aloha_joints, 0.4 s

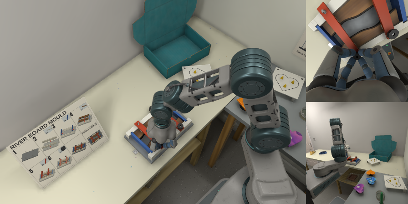R joints 37 -77 20 120 0 41 -155, 448 116 74, 0 0 -100, -96 -26 0, 17, tips 0 -18 156, 19 0 156, 0 18 157, -18 0 157. Torso joints 524. Base. Camera 111 435 1049, 43 -35 -83, -65 -76 -1
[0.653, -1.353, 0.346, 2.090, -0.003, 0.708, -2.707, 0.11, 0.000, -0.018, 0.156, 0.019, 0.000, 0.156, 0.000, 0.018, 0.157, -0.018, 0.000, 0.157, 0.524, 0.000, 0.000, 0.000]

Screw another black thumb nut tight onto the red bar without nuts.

[0.651, -1.350, 0.360, 2.091, -0.003, 0.692, -2.707, 0.01, 0.000, -0.001, 0.147, -0.009, -0.001, 0.140, 0.000, -0.008, 0.140, 0.009, -0.001, 0.140, 0.523, 0.000, 0.000, 0.000]
